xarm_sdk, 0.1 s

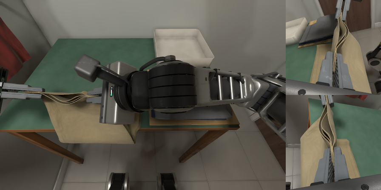R 297 120 973, 33 77 -55, 88 -4 48, 5. L 311 262 970, 15 -93 -34, -87 4 -49, 5. Base. Head 0 53. Camera 115 0 1220, 61 0 -79, 0 -100 0
right.set_servo_cartesian([297.1, 120.1, 973.0, 139.0, -43.2, 118.3])
right.set_gripper_position(41)
left.set_servo_cartesian([310.8, 262.1, 970.5, -125.2, -53.5, -141.2])
left.set_gripper_position(39)
base.move(0.0, 0.0, 0.0)
head.move(0.0, 52.6)

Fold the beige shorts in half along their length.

right.set_servo_cartesian([296.9, 120.1, 973.2, 139.1, -43.2, 118.2])
right.set_gripper_position(0)
left.set_servo_cartesian([310.7, 262.1, 970.7, -125.2, -53.5, -141.3])
left.set_gripper_position(34)
base.move(0.3, 0.0, 0.0)
head.move(0.1, 52.5)
